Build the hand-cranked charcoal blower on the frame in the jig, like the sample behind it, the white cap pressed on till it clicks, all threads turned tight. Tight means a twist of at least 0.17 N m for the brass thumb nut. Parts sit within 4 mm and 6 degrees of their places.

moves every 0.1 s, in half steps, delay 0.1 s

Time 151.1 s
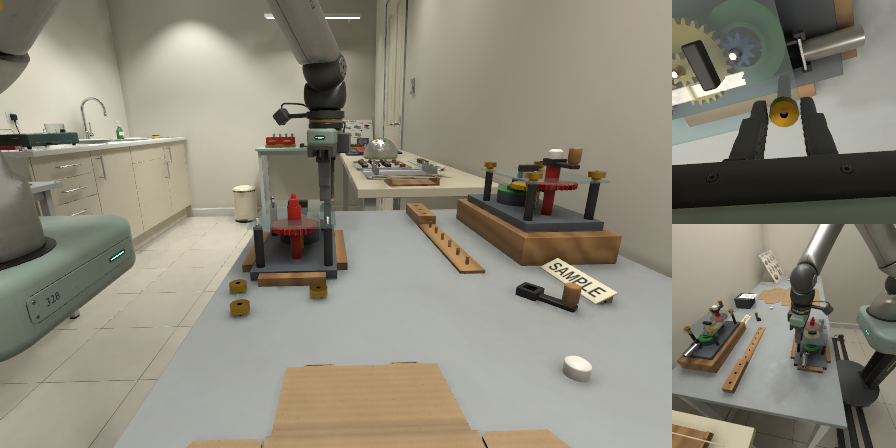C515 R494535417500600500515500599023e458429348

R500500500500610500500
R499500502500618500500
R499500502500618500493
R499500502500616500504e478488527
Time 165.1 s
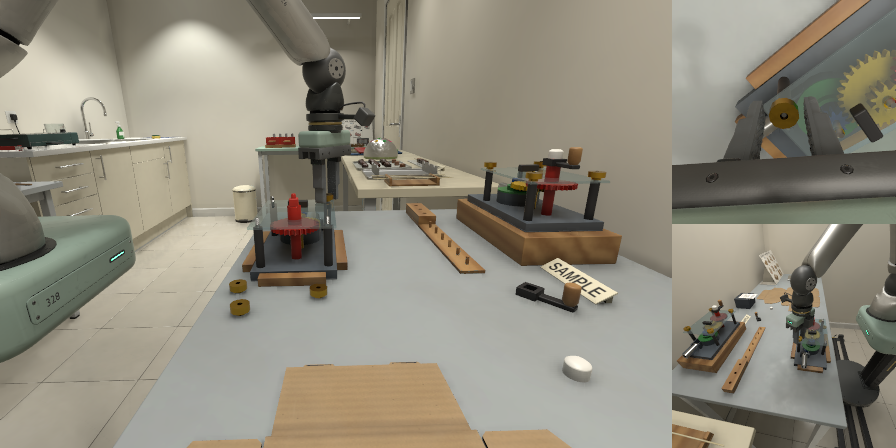C515 R494536417500600500457500410033e438420375

R500500500499384502500
R500500500499384502500
R500500500500384500500
R500500500500384500500
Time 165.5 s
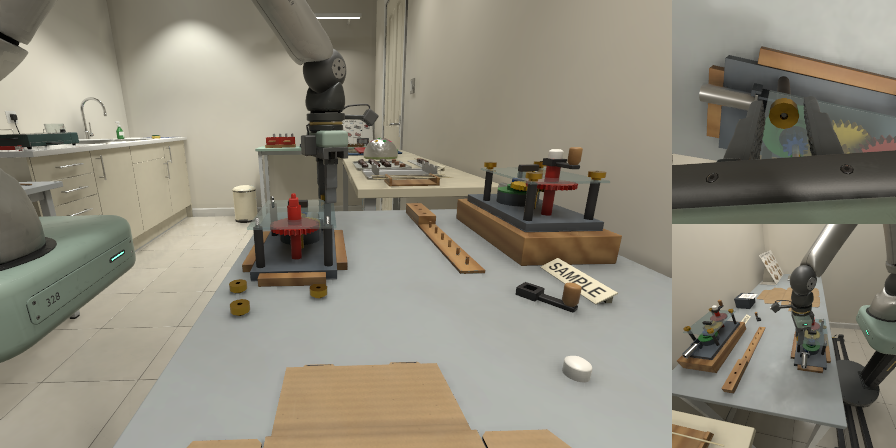C515 R494536417500600500544500410033e443420369

R500500500500384500500
R502500501502396501481e525510468
R500500500500466500500
R500502500500540500500
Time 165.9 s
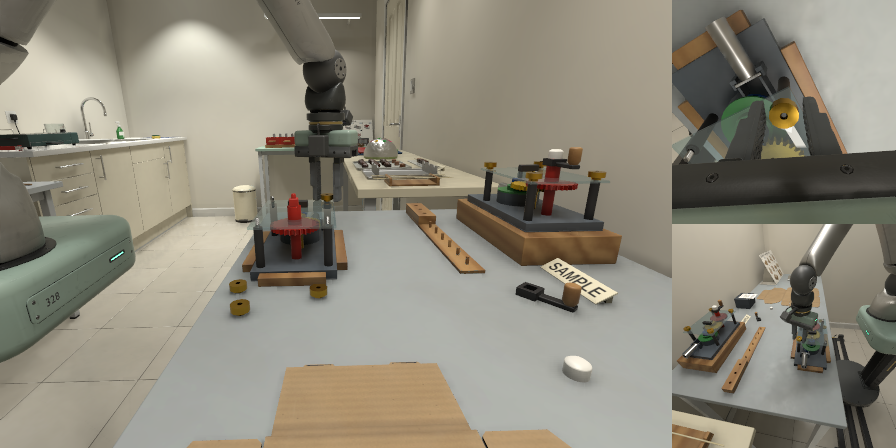C515 R495536417500600500594500466024e447422362

R500502500500572500500
R498500499499580502500
R500500500500580500500
R500500500500578500500
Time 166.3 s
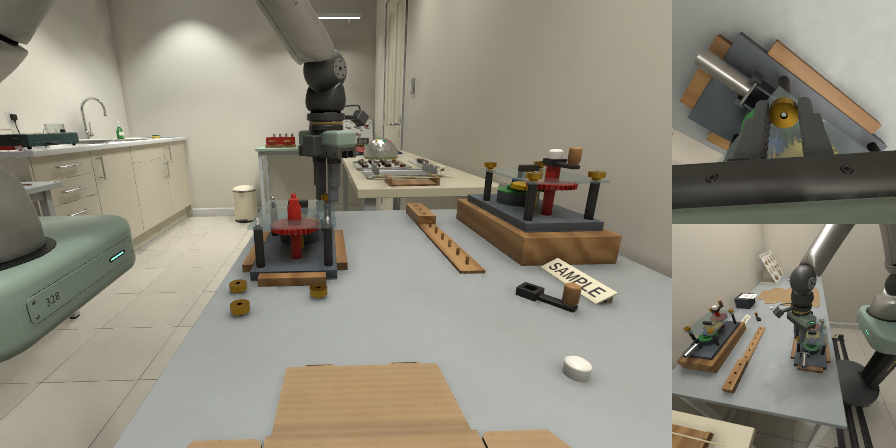C515 R494536417500600500564500423023e445421366

R500500500500578500500
R500500500500580500500
R500500500500580500500
R500500500500578500500
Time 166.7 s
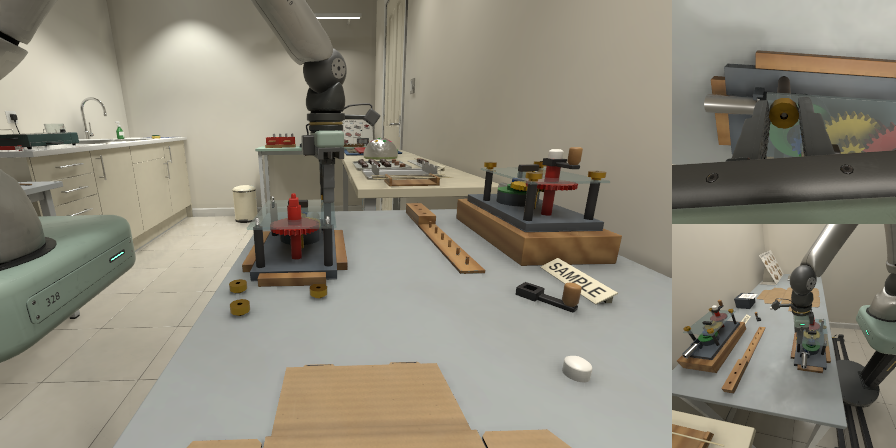C515 R494536417500600500510500401024e442420370

R500500500500578500500
R500500500500576500500
R500500500500578500500
R500500500500580500500
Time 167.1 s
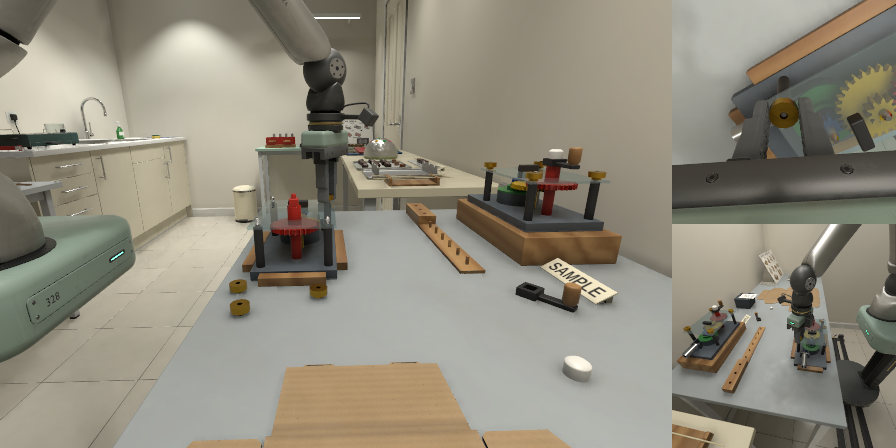C515 R494536417500600500454500411024e439420374

R500500500500578500500
R500500500500578500500
R500500500500576500500e490502513
R500500500500578500500
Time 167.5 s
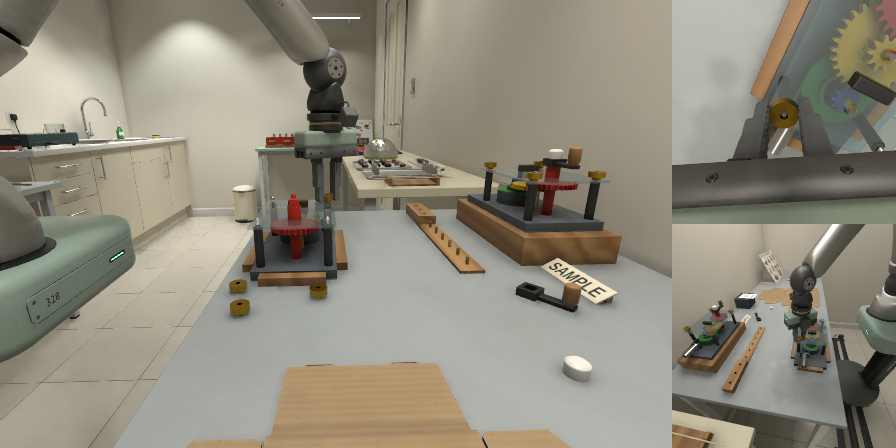C515 R494536417500600500412500453024e436419378

R500500500500580500500
R499500502500580500500
R500500500500578500500
R500500500500572500500
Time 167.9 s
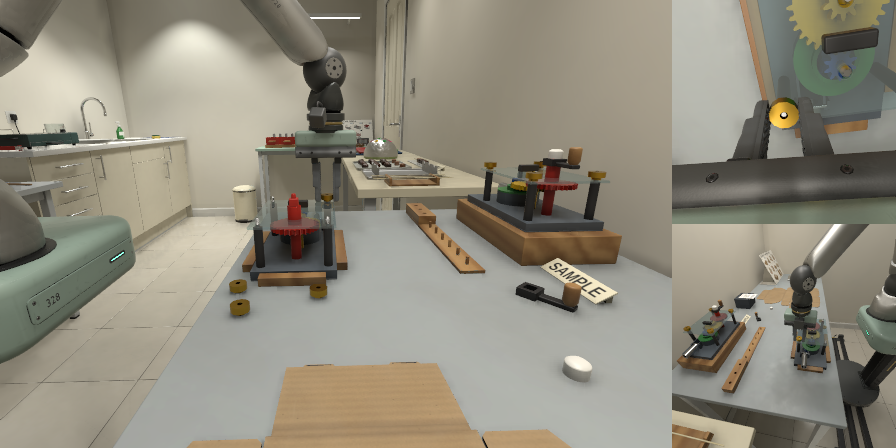C515 R494536417500600500401500511023e434420382

R500500500500544500500
R500500500500518500500
hold
hold
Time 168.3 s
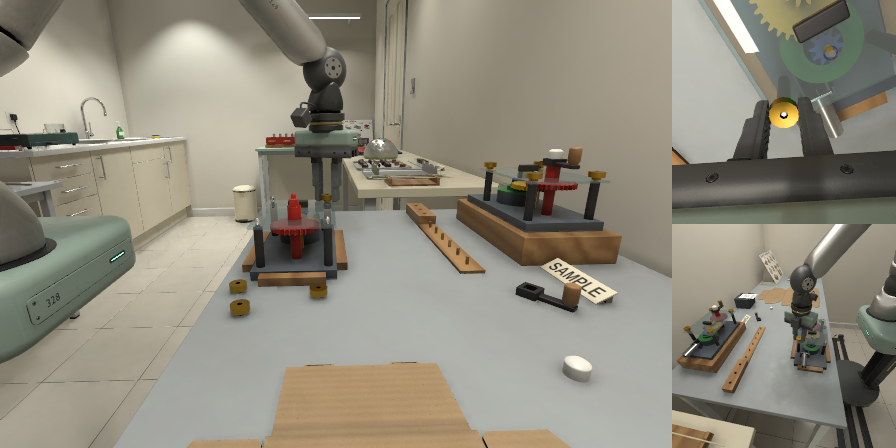C515 R495536417500600501407500536023e432420384

R500500500500502500510
hold
hold
hold
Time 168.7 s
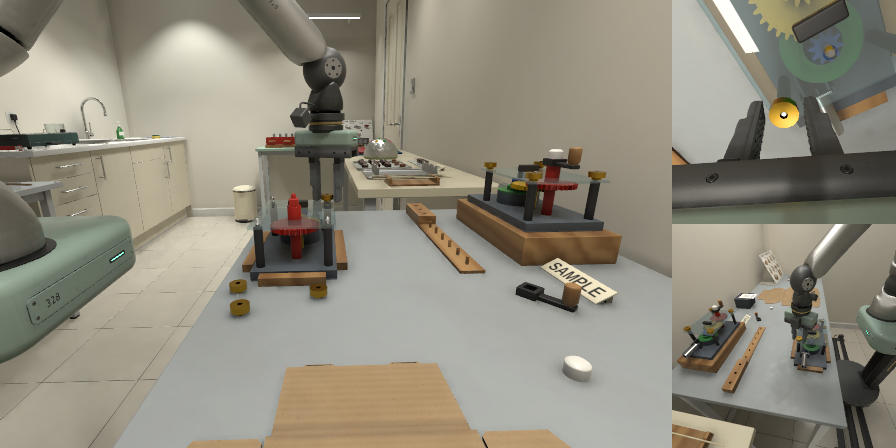C515 R495536417500600501407500537033e432420384

R500498500
R500482500
R497464496500496500507
R491448483500474500500
R482440467497448501500
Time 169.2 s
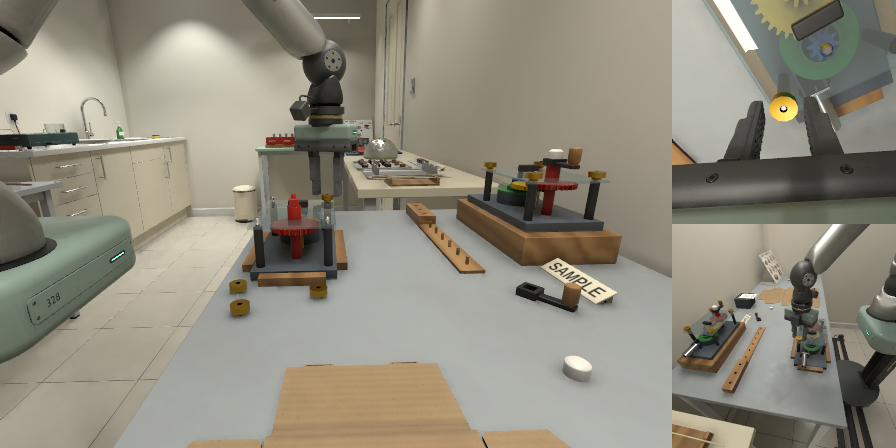C515 R494532417500600501407500536038e430418383

R473448450500422500500
R464464441500404500500
R463476436500400500500
R463482436499398502500
